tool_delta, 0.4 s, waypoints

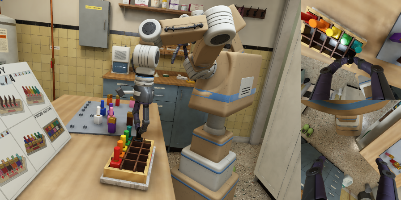R 190 83 1222, 0 100 0, -68 0 -73, 126, tips 0 -74 146, 0 74 147. L -8 271 599, 0 100 -2, -43 2 90, 10, tips 0 13 146, 0 -14 146. Base. Camera 1223, 3 27 96, 99 -10 0

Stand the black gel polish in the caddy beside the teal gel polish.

R500500500500500500500 L501501486500500500509t500504500i500495500 B500500500
